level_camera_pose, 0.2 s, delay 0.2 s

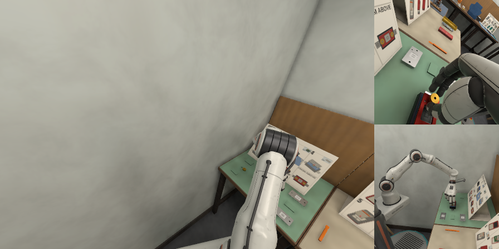R 532 776 480, 0 100 -3, 45 -3 -89, 23, tips 21 45 176, 34 89 178, 9 89 178, -14 61 79, -32 59 72. Base. Camera 840, 0 56 83, 100 0 0
R633694370500600497545497411023t500500500i500500500m500500500r500500500l500500500 B500500500

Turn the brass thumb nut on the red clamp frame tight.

R633694370503600498597496474026t500498501i500501499m500501500r500497509l501497507
